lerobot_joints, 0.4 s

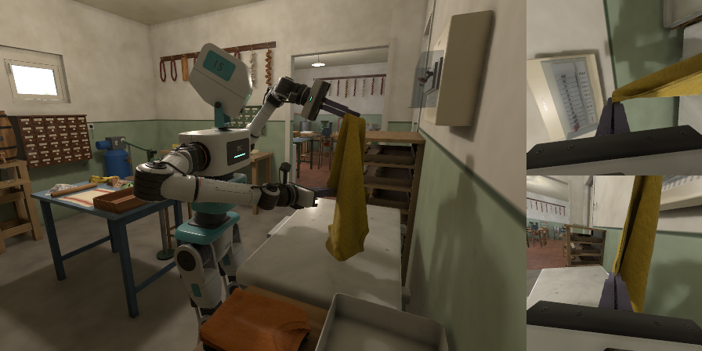R joints 93 69 -107 112 19 14 -115, 548 -122 1121, 55 83 -12, 83 -55 0, 3. L joints 141 -5 -109 72 -101 67 -9, 613 -88 1369, 93 -4 -37, -37 1 -93, 3. Torso joints 396. Base. Camera 661 -986 1388, -37 90 -24, 93 38 -1
{"right_j1.pos": 93.3, "right_j2.pos": 68.6, "right_j3.pos": -106.6, "right_j4.pos": 111.8, "right_j5.pos": 19.3, "right_j6.pos": 14.2, "right_j7.pos": -115.3, "right_grip.pos": 2, "left_j1.pos": 141.1, "left_j2.pos": -5.1, "left_j3.pos": -109.1, "left_j4.pos": 72.0, "left_j5.pos": -101.2, "left_j6.pos": 66.6, "left_j7.pos": -8.9, "left_grip.pos": 2, "t1.pos": 395.6, "forward.pos": 0.0, "left.pos": 0.0, "turn_left.pos": 0.0}

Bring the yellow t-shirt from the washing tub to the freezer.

{"right_j1.pos": 76.4, "right_j2.pos": 69.1, "right_j3.pos": -88.3, "right_j4.pos": 111.4, "right_j5.pos": -3.6, "right_j6.pos": 13.7, "right_j7.pos": -96.5, "right_grip.pos": 0, "left_j1.pos": 141.0, "left_j2.pos": -5.0, "left_j3.pos": -109.8, "left_j4.pos": 73.7, "left_j5.pos": -102.1, "left_j6.pos": 66.2, "left_j7.pos": -6.8, "left_grip.pos": 1, "t1.pos": 405.8, "forward.pos": 0.0, "left.pos": 0.0, "turn_left.pos": 0.0}
